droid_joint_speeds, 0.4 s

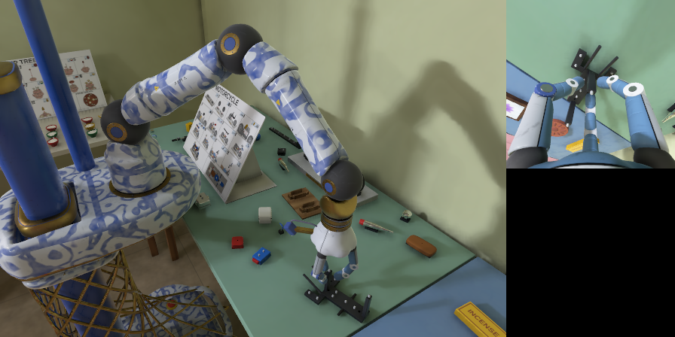R joints 35 54 -33 88 36 49 -97, 350 -439 67, 0 0 -100, 96 28 0, 23, tips 0 -20 147, 17 10 147, -17 9 146. Torso joints 573. Base. Camera -29 -804 674, 40 74 -54, 87 -49 -3

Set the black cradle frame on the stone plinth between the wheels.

[0.00, 0.01, 0.00, 0.00, 0.00, 0.00, 0.00, 0.90, 0.000, 0.013, 0.002, -0.011, -0.005, 0.000, 0.011, -0.006, 0.000, 0.000, 0.000, 0.000, 0.000]
